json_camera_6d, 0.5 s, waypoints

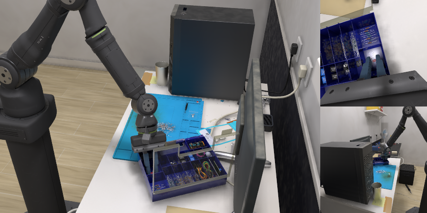R -27 211 1171, 11 98 17, -96 15 -24, 15. Camera 1618, 1 -82 -57
{"arm": {"position": [-0.027, 0.211, 1.171], "rotation": [0.258, 0.133, -0.957, -0.960, 0.149, -0.238], "gripper": 0.015}}

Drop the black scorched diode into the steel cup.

{"arm": {"position": [-0.028, 0.153, 1.156], "rotation": [0.264, 0.125, -0.957, -0.957, 0.155, -0.244], "gripper": 0.015}}
